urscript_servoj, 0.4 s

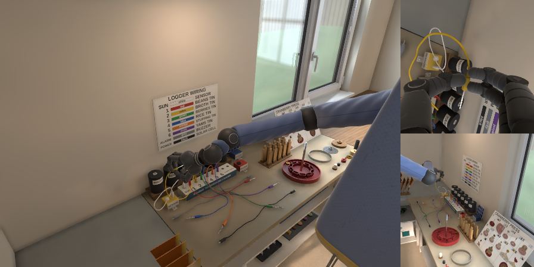R joints 62 13 -87 100 -27 -63 101, 806 273 247, 72 36 -59, 54 23 81, 2, tips 0 -14 159, 15 10 160, -15 10 161. Torso joints 907. Base. Camera -91 650 937, 76 -45 -46, -52 -85 -3
servoj([1.0788, 0.2341, -1.5209, 1.7505, -0.4665, -1.1068, 1.7651])
rq_move(252)
set_thumb([0.000, -0.014, 0.159])
set_index([0.015, 0.010, 0.160])
set_middle([-0.015, 0.010, 0.161])
set_torso([0.907])
set_base([0.000, 0.000, 0.0000])

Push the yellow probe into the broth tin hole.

servoj([1.0577, 0.2379, -1.6370, 1.6350, 0.2211, -0.9681, 1.8887])
rq_move(255)
set_thumb([0.000, 0.004, 0.147])
set_index([0.015, -0.003, 0.151])
set_middle([-0.015, -0.006, 0.151])
set_torso([0.908])
set_base([0.000, 0.000, 0.0001])
